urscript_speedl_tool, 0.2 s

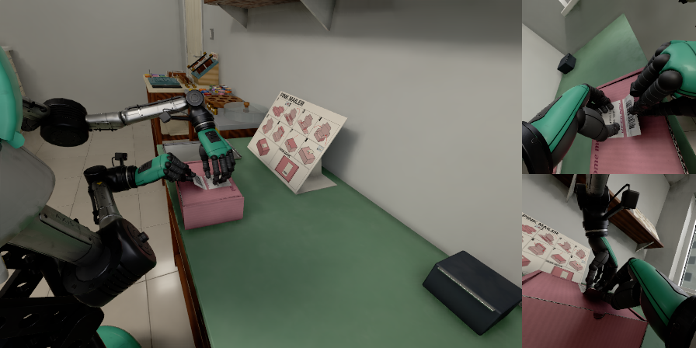R -166 351 591, 81 50 31, 53 -85 -2, 0, tips 16 36 125, 18 49 125, 6 45 63, -11 43 56, -22 42 51. L -110 365 614, 2 100 -1, -67 2 74, 29, tips 17 -25 125, 21 -69 125, 4 -69 125, -12 -70 122, -27 -72 109. Base. Camera 457, 5 49 87, 100 -9 0

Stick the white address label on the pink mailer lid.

speedl(in_tool([-0.001, 0.008, -0.010, 0.00, 0.00, 0.00]), a=5) # right
rq_move(254) # right
set_thumb([0.000, -0.023, -0.001]) # right
set_index([-0.001, 0.020, 0.001]) # right
set_middle([0.000, 0.000, 0.005]) # right
set_ring([0.000, 0.000, 0.000]) # right
set_little([0.000, 0.000, 0.000]) # right
speedl(in_tool([0.000, 0.000, 0.000, 0.00, 0.00, 0.00]), a=5) # left
rq_move(158) # left
set_thumb([-0.007, 0.003, -0.002]) # left
set_index([0.000, 0.000, 0.000]) # left
set_middle([0.000, 0.000, 0.000]) # left
set_ring([0.000, 0.000, 0.000]) # left
set_little([0.000, 0.000, 0.000]) # left
set_base([0.000, 0.000, 0.00])
